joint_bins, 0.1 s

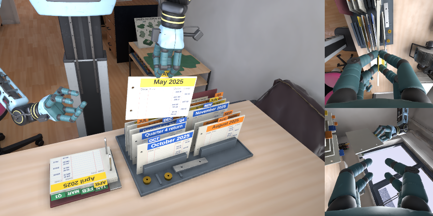R joints 25 28 -68 67 20 59 28, 478 -11 1008, 42 81 41, -6 -43 90, 26, tips 19 -21 131, 19 21 131, -19 21 131, -19 -21 131. L joints 111 47 -115 88 -72 78 38, 530 246 1121, 1 -9 -100, 100 4 1, 0, tips 18 5 130, 19 -6 131, -19 -6 131, -19 5 130. Torso joints 832. Base. Camera 1111 73 1438, -77 23 -59, 25 97 6

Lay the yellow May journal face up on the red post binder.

137 120 124 115 124 142 140 59 128 128 128 128 128 128 128 128 128 128 128 128 121 138 136 134 137 122 93 0 128 128 128 128 128 128 128 128 128 128 128 128 128 128 128 128
